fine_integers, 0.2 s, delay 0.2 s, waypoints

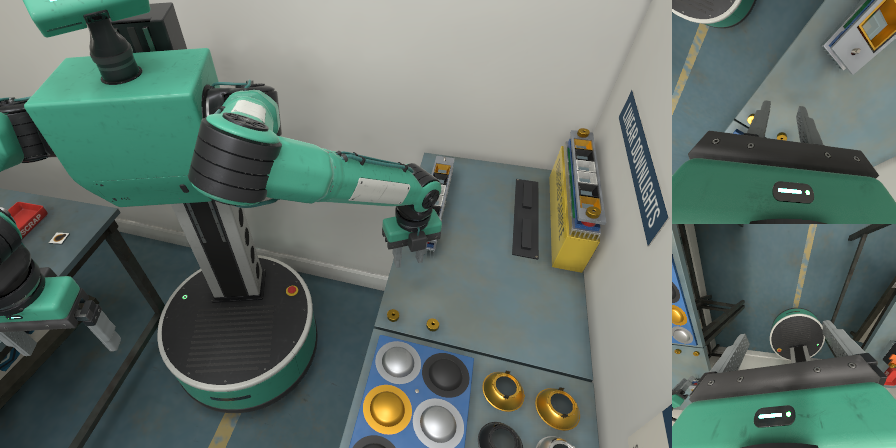R 577 39 1114, 0 0 -100, 0 -100 0, 110. L 287 564 891, 0 0 -100, -19 98 0, 39. Base. Camera 880 430 1633, -69 -2 -72, 3 100 -6
57682,3905,111447,31390,-12,-38,11000,28663,56426,89084,3011,-31255,14,3938,0,0,0

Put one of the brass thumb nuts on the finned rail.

57677,3921,111460,31407,-14,-20,11000,36573,52717,86409,5458,-30940,-4,3938,3,-2,0
